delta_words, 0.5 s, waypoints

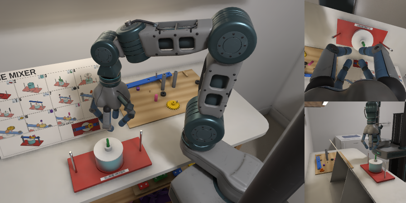R -94 545 508, -1 100 -1, -99 0 14, 35, tips 0 -27 157, 27 0 157, 0 27 157, -27 0 157. Base. Camera 736, 4 66 75, 100 -6 0

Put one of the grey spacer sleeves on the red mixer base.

R right 88 up 5 away 186 cw 12 open 1t500499501i500500500m500500501r499500501
